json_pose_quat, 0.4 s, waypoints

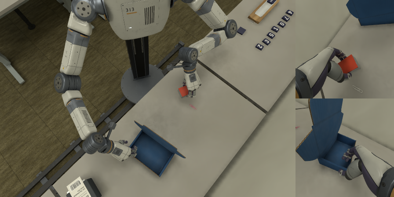R 621 -206 103, -21 26 -94, 78 62 0, 36, tips 15 21 124, 24 72 125, 6 72 125, -10 40 66, -21 39 60. L 414 175 122, 0 0 -100, -99 -10 0, 49, tips 15 -15 124, 23 -79 125, 6 -79 125, -10 -43 56, -22 -41 51. Base. Camera 712 -118 1013, -33 7 -94, 26 96 -2
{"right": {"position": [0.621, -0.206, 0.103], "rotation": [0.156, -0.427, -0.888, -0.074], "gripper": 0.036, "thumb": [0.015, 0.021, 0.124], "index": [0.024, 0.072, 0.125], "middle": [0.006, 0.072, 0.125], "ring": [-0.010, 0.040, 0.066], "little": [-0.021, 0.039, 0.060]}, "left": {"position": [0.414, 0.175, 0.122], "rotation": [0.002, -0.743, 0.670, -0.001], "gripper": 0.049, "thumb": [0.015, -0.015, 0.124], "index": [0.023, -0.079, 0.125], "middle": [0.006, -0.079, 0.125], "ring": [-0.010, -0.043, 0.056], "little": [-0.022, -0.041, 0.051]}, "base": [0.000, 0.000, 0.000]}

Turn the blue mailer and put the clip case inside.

{"right": {"position": [0.615, -0.197, 0.061], "rotation": [0.156, -0.423, -0.890, -0.074], "gripper": 0.025, "thumb": [0.015, 0.026, 0.124], "index": [0.024, 0.066, 0.125], "middle": [0.006, 0.066, 0.125], "little": [-0.021, 0.039, 0.059]}, "left": {"rotation": [0.002, -0.742, 0.670, 0.000], "gripper": 0.034, "thumb": [0.015, -0.033, 0.121], "index": [0.023, -0.069, 0.124], "middle": [0.006, -0.069, 0.123]}}
